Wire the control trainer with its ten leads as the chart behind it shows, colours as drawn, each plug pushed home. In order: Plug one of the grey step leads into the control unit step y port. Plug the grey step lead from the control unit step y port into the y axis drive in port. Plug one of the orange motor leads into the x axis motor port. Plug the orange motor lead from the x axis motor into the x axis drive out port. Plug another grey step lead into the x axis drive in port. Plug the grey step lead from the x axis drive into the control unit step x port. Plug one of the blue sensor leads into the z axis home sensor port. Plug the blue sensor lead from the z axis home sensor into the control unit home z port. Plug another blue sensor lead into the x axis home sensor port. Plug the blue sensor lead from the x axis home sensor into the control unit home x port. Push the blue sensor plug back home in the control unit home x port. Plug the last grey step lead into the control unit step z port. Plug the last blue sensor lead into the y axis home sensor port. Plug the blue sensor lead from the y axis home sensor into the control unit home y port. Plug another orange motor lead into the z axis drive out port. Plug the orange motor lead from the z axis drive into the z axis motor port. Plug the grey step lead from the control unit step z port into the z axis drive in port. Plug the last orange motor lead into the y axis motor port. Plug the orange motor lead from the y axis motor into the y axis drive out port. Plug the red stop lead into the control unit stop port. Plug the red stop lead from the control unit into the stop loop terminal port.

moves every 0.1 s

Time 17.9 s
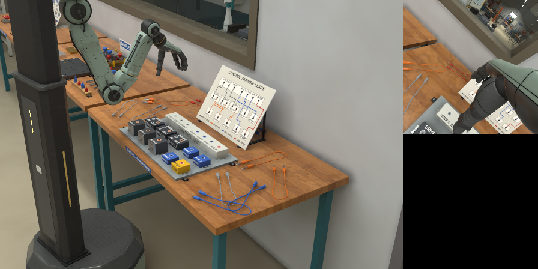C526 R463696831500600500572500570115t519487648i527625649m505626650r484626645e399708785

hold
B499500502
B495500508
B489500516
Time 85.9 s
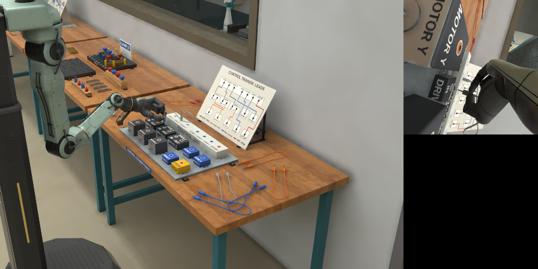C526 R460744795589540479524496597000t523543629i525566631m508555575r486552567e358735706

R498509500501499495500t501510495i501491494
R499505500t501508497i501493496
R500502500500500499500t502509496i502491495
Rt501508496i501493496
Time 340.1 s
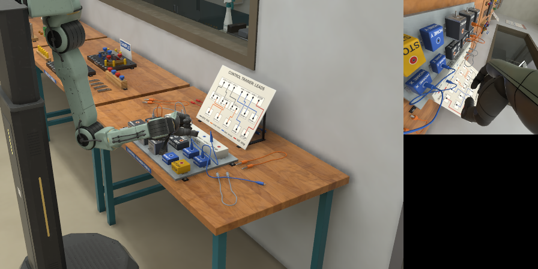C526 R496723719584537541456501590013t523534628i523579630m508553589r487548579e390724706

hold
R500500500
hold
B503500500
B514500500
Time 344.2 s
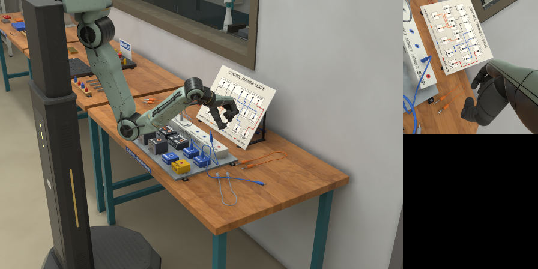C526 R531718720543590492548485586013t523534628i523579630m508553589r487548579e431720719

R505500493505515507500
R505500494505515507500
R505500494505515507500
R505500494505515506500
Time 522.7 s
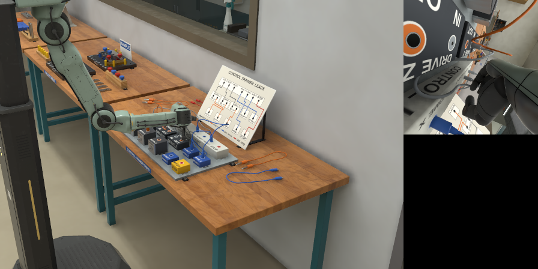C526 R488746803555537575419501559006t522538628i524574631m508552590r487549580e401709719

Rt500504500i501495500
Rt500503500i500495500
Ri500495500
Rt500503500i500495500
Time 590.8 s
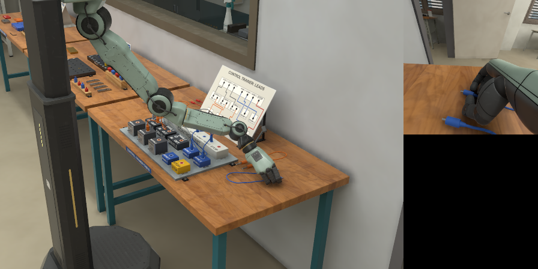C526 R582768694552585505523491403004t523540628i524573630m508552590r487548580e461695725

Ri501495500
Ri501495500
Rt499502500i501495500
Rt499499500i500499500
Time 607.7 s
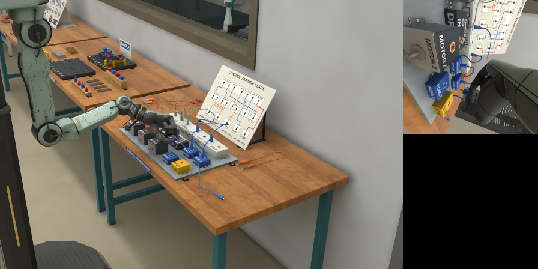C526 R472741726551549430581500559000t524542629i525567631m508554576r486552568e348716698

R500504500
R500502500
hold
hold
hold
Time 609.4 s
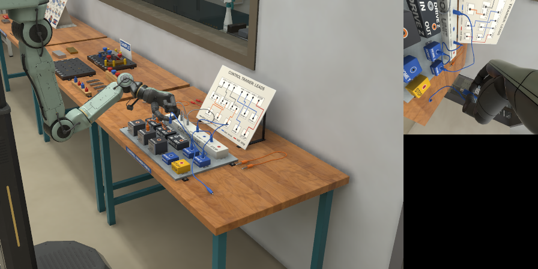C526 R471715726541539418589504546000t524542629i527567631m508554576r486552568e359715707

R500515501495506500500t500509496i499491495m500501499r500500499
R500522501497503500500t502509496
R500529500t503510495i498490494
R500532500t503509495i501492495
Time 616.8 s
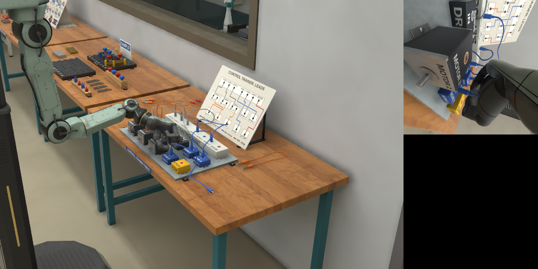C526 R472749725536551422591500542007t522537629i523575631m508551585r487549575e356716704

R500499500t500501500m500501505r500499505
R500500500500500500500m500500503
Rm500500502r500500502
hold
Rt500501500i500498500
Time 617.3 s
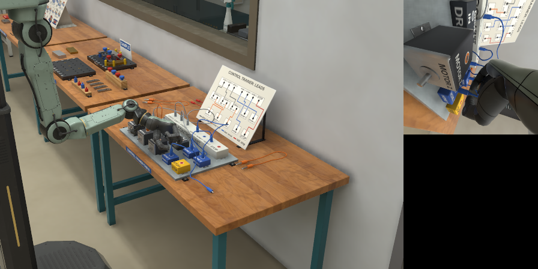C526 R472749725537551422590500543007t522537629i523575631m508552589r487549580e356716703

Rt500504500i501494500
hold
Rt500504500i501494500
Ri501494500
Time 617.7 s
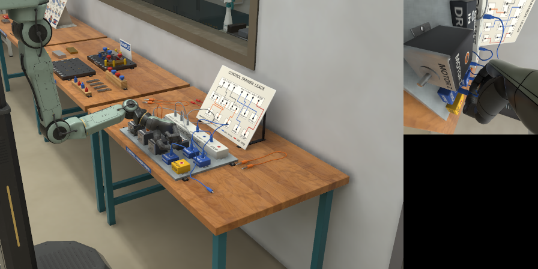C526 R472749725537551422590500543000t522542629i525568631m508552589r487549580e356716703

Rt500503500i501494500
Rt500503500i501495500
Rt500502498i500497498
Rt501510494i501489493m500500497r500500497
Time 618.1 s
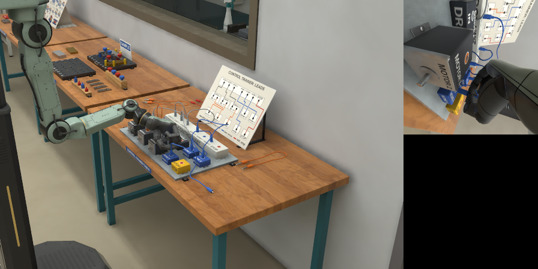C526 R472749725537551422590500543000t522543629i525565632m508552589r487549580e356716703

Rt502517491i503483489m500500496r500500496
Rt503519490i504482488m500500496
R499501500m500500496r500500497
R499503500m500500496r500500497
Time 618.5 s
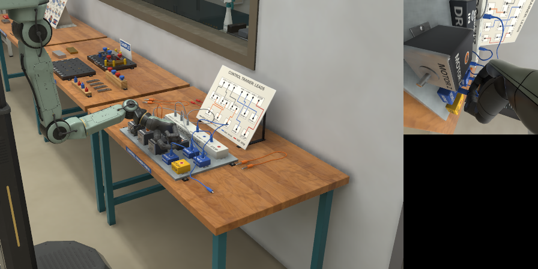C526 R472749725537550422590500543000t522546628i525565632m508552584r487549575e356716703

R499505499m500500496r500500497
R498507499m500500496r500501497
R498509499m500500496r500501497
R498511499
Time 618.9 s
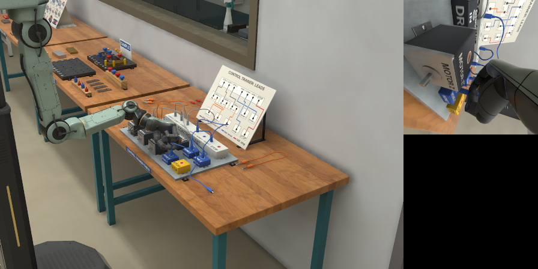C526 R472750725537550422590499543000t521546627i525565632m508552578r487550571e355716703

R498512499t504515492m500501497r500501497
R498511499
R497511499
R498512498m500501499r500501499
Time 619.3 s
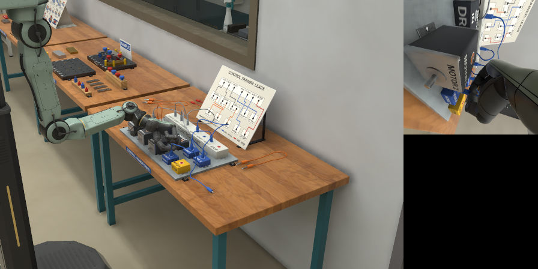C526 R472751725537550422590498543000t520546627i525565632m508553576r487551568e355716703

R498512498
hold
hold
Rt504513494i504484489m500500501
R498511498t503503499i501495495m500499506r500498505
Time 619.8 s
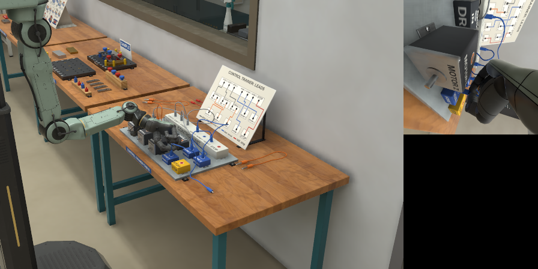C526 R472751725538551422590498543000t520546627i525566632m508554576r487551568e355716703

Rt502491502i499509498m499501509r500499506
Rt502487502i498513499m499499511r500497509
Rt503486503i498514500r500499508
Rt504488504i499507501m500499505
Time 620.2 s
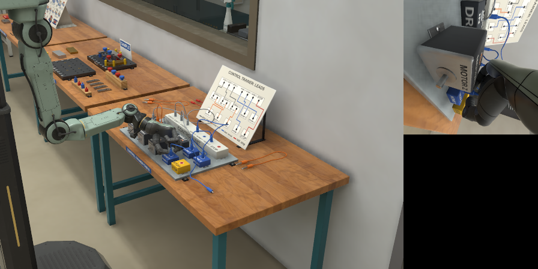C526 R471754724537551422590500543013t522534628i523580630m508553588r487548579e355716703

Rt501497501i500501500r500500502
Rt500501500
R500499501
R501498501
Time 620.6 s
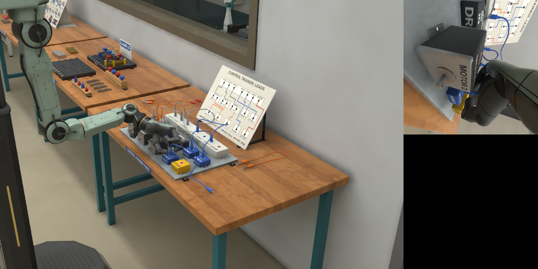C526 R471753724537550422590500543014t522533629i523579630m508553590r487548580e355716703

R501497500
R501496500
R500495501
R500494502
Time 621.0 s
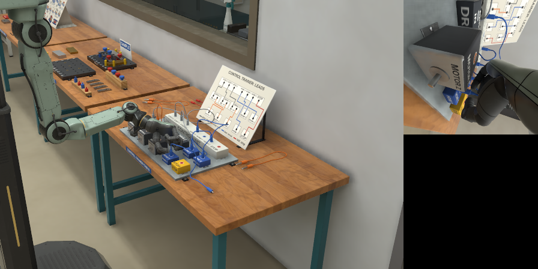C526 R471751725537551422590500543013t522533629i523579630m508553590r487548580e355716703

R500492502
R499489503
R498486504
R498480506
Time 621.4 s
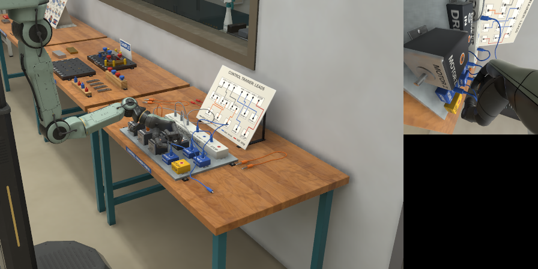C526 R471747726537551422590500543013t522533629i523579630m508553590r487548580e355716703

R497475509
R495471512
R494468513
R493465515
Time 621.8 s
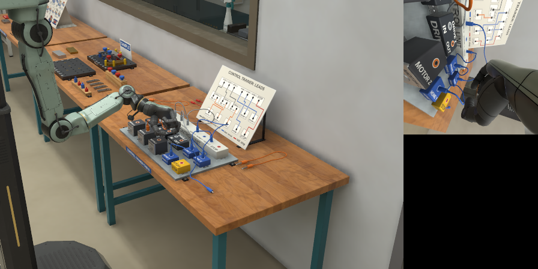C526 R469732732537551422590500543013t522533629i523579630m508553590r487548580e357716705

R494465513500502500500
R496466509500503498500
R498469503502505496500
R499473498503507495500
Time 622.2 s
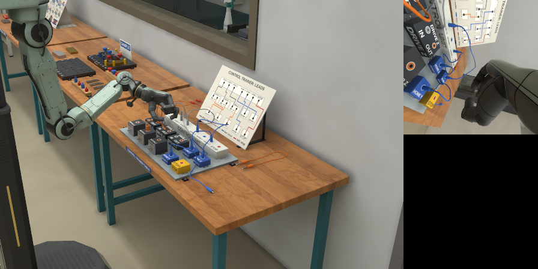C526 R467718735535551422592495538013t522533629i523579630m508553590r487548580e360715709

R501479492504509493500
R502484489505511491500
R502489487505512490500
R503492487505513489500
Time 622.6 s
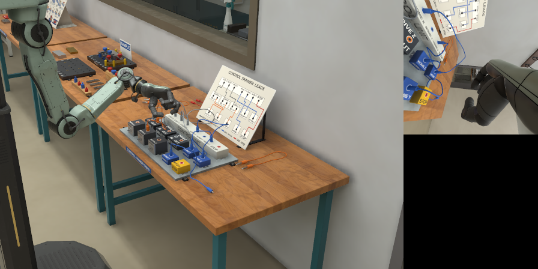C526 R467712730529553421596480521013t522533629i523579630m508553590r487548580e363715711

R502493486505513489500
R502494486506513489500
R502495487506512489500
R502495486505512490500
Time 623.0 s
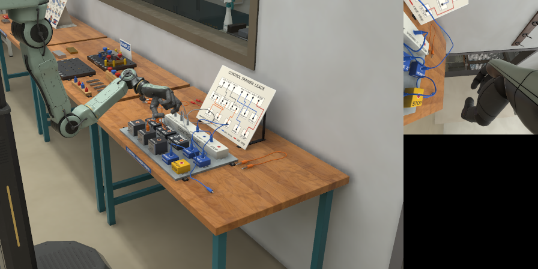C526 R468709724523557421593463500013t522533629i523579630m508553590r487548580e365714712

R503495486505513490500
R503496487506513489500
R502496487506512489500
R502496486505512490500
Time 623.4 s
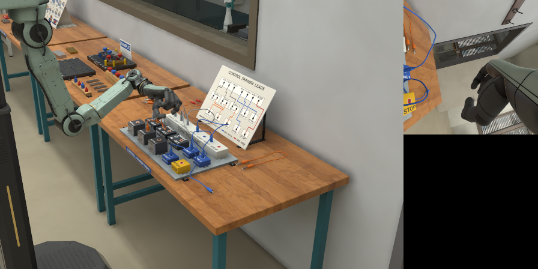C526 R469708717517561423584450479013t522533629i523579630m508553590r487548580e368713714

R502496486505513490500
R502496487506513489500
R502497488506513489500
R502498488506512490500
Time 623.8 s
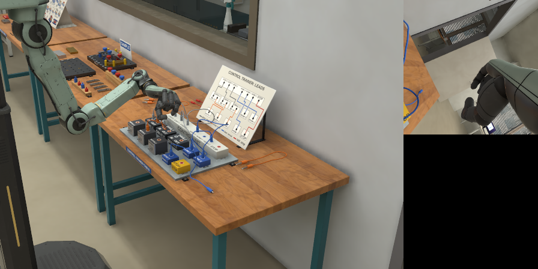C526 R470706712512566426568440458013t522533629i523579630m508553590r487548580e372712716

R502498488506512490500
R502497488505512490500
R501498490505511491500
R501498492504510493500
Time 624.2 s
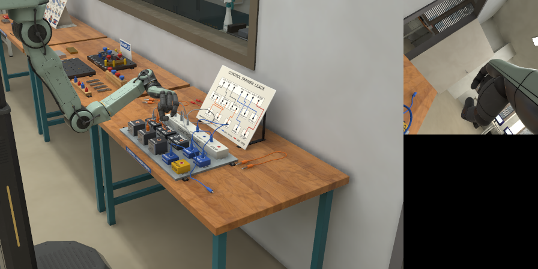C526 R470706707510570430551436443013t522533629i523579630m508553590r487548580e377710717

R501499494503507495500
R501500496502504496500
R500499498501503498500
hold
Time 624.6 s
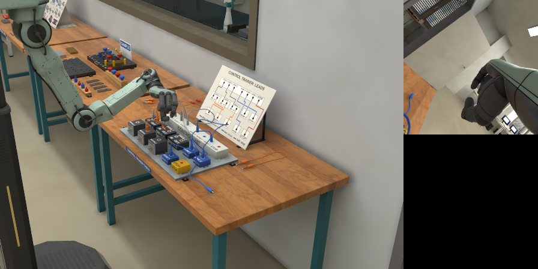C526 R470705706509572431544435438013t522533629i523579630m508553590r487548580e379710718

R500500500500500500500
hold
R500500500
B504500500
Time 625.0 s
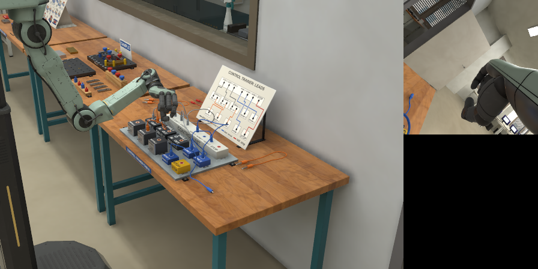C526 R470706706509572431544435438013t522533629i523579630m508553590r487548580e379710718

B514500500
B528500501
B539500501
B546500501
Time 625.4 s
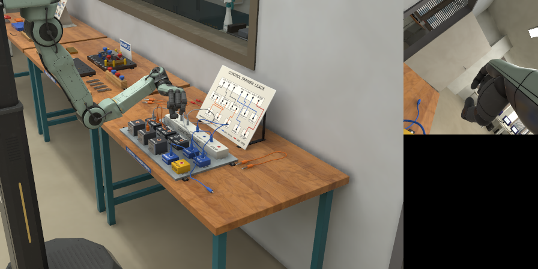C526 R482706713509572431544435438013t522533629i523579630m508553590r487548580e388710724

B546500501
B541500501
B531500500
B518500500
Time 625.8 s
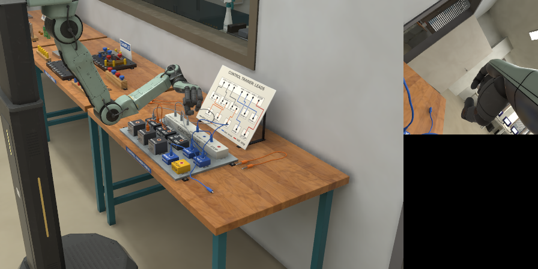C526 R496706722509572431544435438013t522533629i523579630m508553590r487548580e403709734

hold
hold
hold
hold
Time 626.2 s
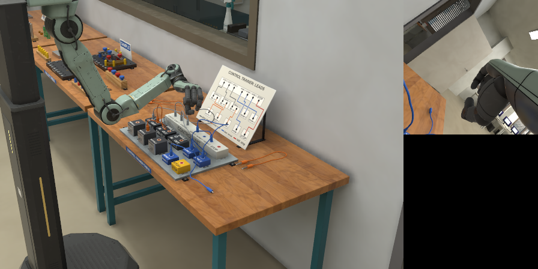C526 R495705722509572431544435438013t522533629i523579630m508553590r487548580e405709735

hold
hold
hold
hold
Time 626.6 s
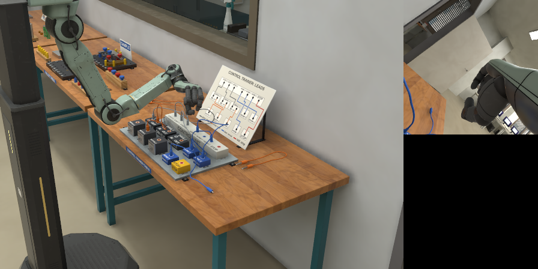C526 R496705722509572431544435438013t522533629i523579630m508553590r487548580e405709735

hold
hold
R500500498501501499500
R500500496502501497500
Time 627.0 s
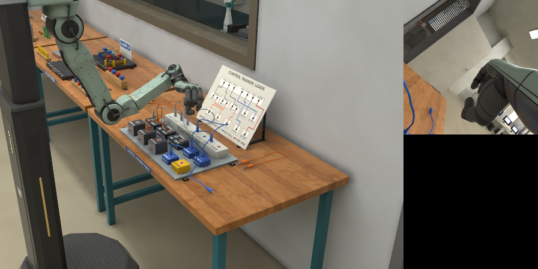C526 R496706722509572432543435437013t522533629i523579630m508553590r487548580e405709734

R501501493504502495500
R502502491506503493500
R502503489508504491500
R502503486509505489500
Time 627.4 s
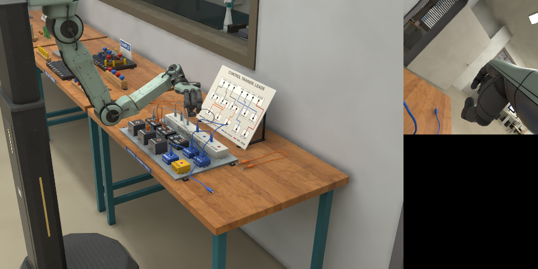C526 R497707718515578439532438429013t522533629i523579630m508553590r487548580e404710733

R502503484510506487500
R502504484511507487500
R502505484510507487500
R503506484510508487500
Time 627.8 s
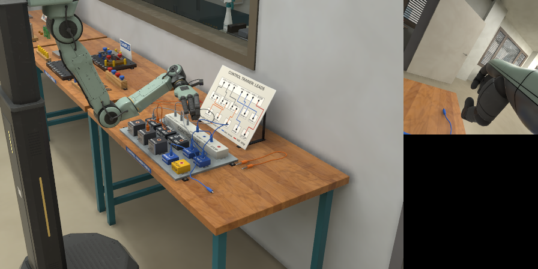C526 R498709711525583450512446417013t522533629i523579630m508553590r487548580e404711730

R503507484510508488500
R503506483510509488500
R502507482509509488500
R503508482509510488500
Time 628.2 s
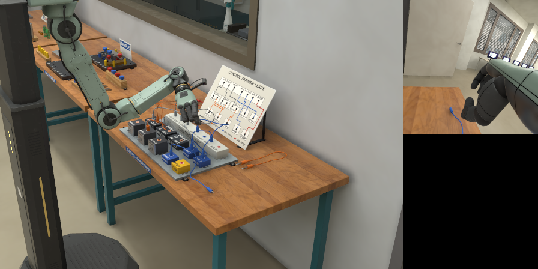C526 R500713704535584459491459409013t522533629i523579630m508553590r487548580e405711727

R503509482509510489500
R503510483509510489500
R503512483508511489500
R503512482508512490500
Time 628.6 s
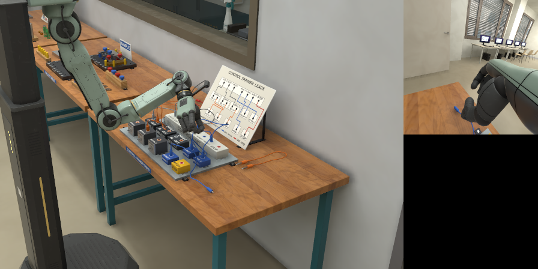C526 R502717696543583463470475408013t522533629i523579630m508553590r487548580e406711724

R503514482508512490500
R503516482508513491500
R503518482508514492500
R504521482507514492500
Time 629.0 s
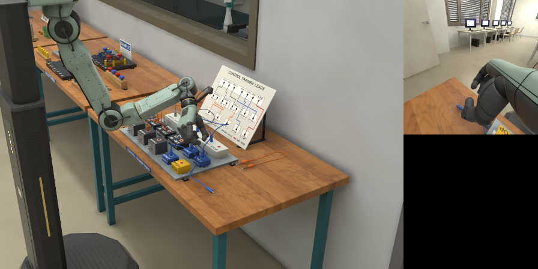C526 R504725688547581465449492414013t522533629i523579630m508553590r487548580e409710721

R504525482506515494500
R504529483506515497500
R503534485505514500500
R503538487504513504500
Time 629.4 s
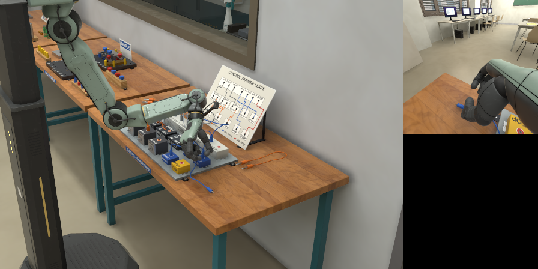C526 R505739681541582461431500428013t522533629i523579630m508553590r487548580e415708719

R502539490503510507500
R502536493502507508500
R501530496501504508500
R500523498501502506500
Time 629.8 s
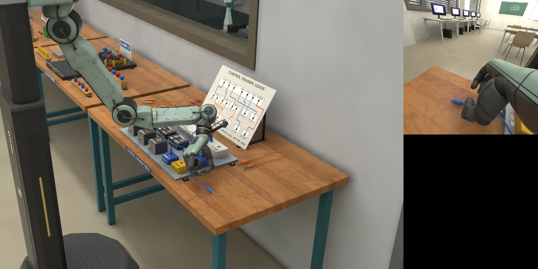C526 R506755678527587459424493435013t522533629i523579630m508553590r487548580e425703718

R500515500501501503500
R500508500500500502500
R500504500
hold
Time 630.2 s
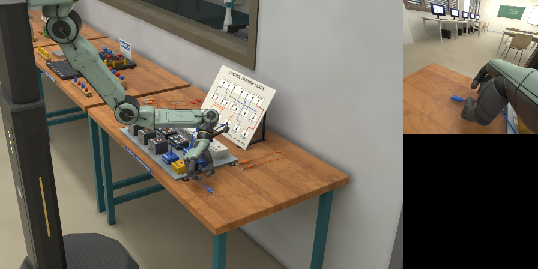C526 R506758678525588459424491435013t522533629i523579630m508553590r487548580e427701718

hold
hold
R501503498t500501500i500498500
R503506495t500499500i500499500
R507510492t500503499i500496499m500500499r500500499
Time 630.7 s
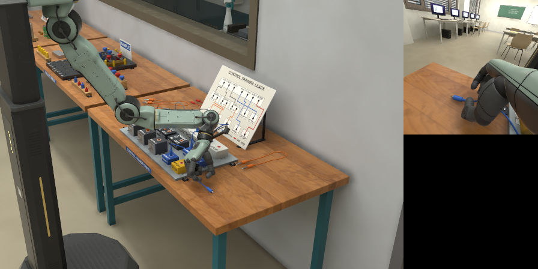C526 R506759677525588459424491435013t522534629i523579630m508553590r487548580e428701718

R509514490501500499500t500501500i500499500m500499500r500500501
R508515490i500499500m500499500r500500501
R507513492500499500500t501504499i501496499m500500498r500500498
R504511496500499500500t500500501i500499500m500501500r500500499
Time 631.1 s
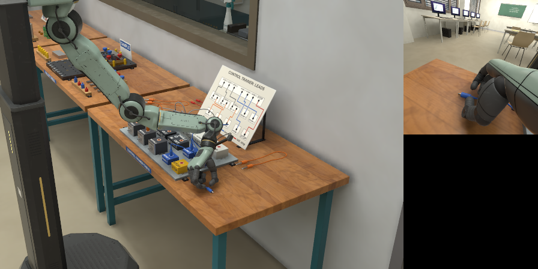C526 R510766672525588459425491435009t522536628i524576630m508552589r487548580e433697716

R501509499t500501500i500499500
R500507500i500501501r500500501
R500505500m500500501r500500501
hold
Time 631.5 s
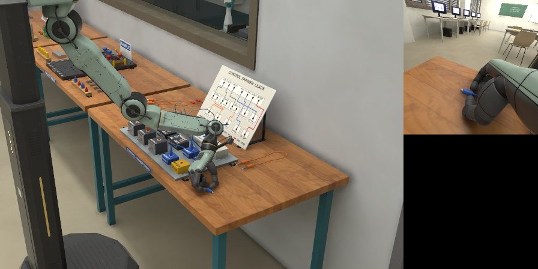C526 R510769672526588459425492435008t523537628i524576631m508553589r487548579e435696716

Rt499499501
Rt499499502
hold
Rt499498502
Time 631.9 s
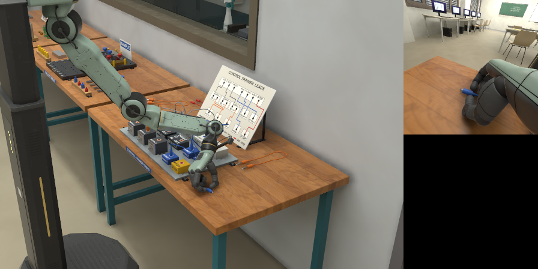C526 R510769672526588460425492435007t523538628i524576631m508552590r487548580e435696716

Rt499502501i500496500
Rt499503501i500495500
Ri500495500
R499503499t499502501i500495500
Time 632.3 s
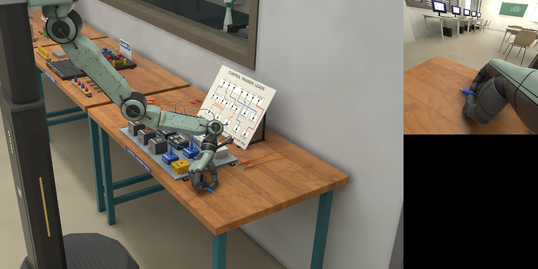C526 R511769672526588460425492435003t523540628i524571631m508552590r487548580e435696716

Rt499502501i501495500
Rt499502501i501495500
Rt499499500i500499499
Rt499502499i500496498m500500498r500500498
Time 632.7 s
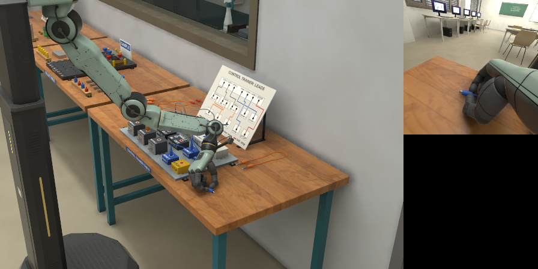C526 R510768672526588460425492435000t523541629i525568631m508552590r487548580e435696716

Rt500504499i501495498m500500496r500500496
hold
Rm500500496r500500496
Rm500500496r500500497
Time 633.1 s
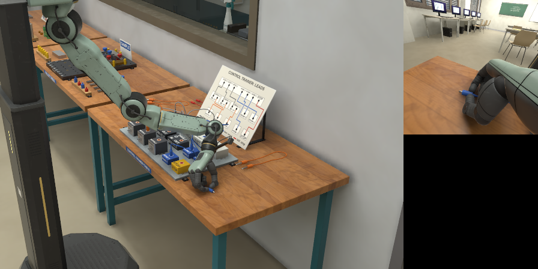C526 R510769672526588460425492435000t523541628i525567631m508553585r487548575e435696716

Rt499504499m500500496r500500497
Ri500496498m500500496r500501497
hold
R499502499t500507498i501493497m500501497r500501498
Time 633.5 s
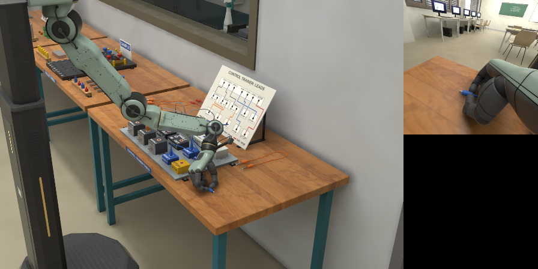C526 R510769672526588460425492435000t523541628i525566631m508553580r487549571e435696716

R499501500t500511496i502490495r500501498
R499498500t500512495i502489494m500501498r500501498
R499496500m500500498r500501498
R500493500t501511495i502490494m500500498r500501498
